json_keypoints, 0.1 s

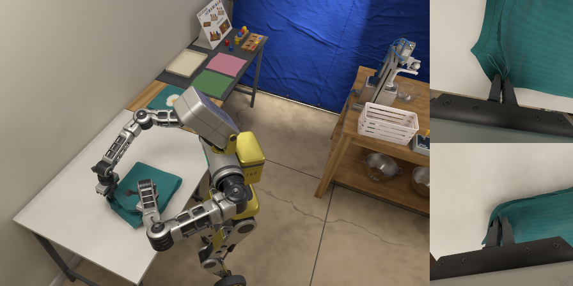R 549 -129 67, 5 -4 -100, -63 -78 0, 6. L 378 10 67, 3 -2 -100, -63 -78 0, 6. Base. Camera 328 832 1385, -20 -66 -73, -97 25 4
{"right": {"points": [542.9, -123.9, 186.7, 557.3, -118.7, 67.0, 540.9, -139.0, 67.0]}, "left": {"points": [375.1, 13.1, 187.4, 370.4, 0.2, 67.5, 386.4, 20.1, 67.4]}, "base": [0.0, 0.0, 0.000]}

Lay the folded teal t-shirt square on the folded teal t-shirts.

{"right": {"points": [542.0, -124.4, 190.7, 556.6, -119.0, 71.0, 539.9, -139.6, 71.0]}, "left": {"points": [373.8, 11.3, 191.4, 368.7, -2.2, 71.5, 385.6, 18.8, 71.4]}}
